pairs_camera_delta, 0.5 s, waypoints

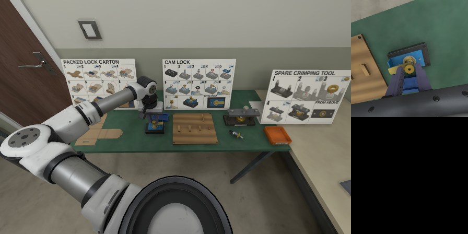R -115 20 703, 0 65 76, -100 -4 3, 25. Base. Head 0 50. Camera 633, 0 -64 -77

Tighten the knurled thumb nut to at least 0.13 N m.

position x=+0 y=-23 z=-48 grip=+24 | base forward=+0 left=+0 turn_left=+0.0
